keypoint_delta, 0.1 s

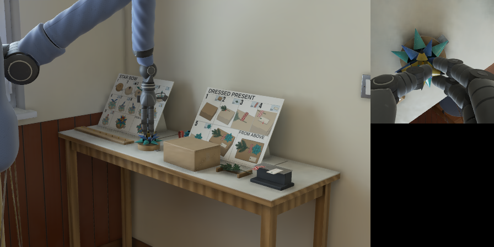R -158 557 2342, 0 100 -4, 0 -4 -100, 0, tips 0 -11 177, 15 10 178, -15 10 178. Base. Camera 645, 0 22 98, 100 -1 0

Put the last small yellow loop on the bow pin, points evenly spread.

R500504500500499500500499500t500502500i500499500m500499500 B500500500
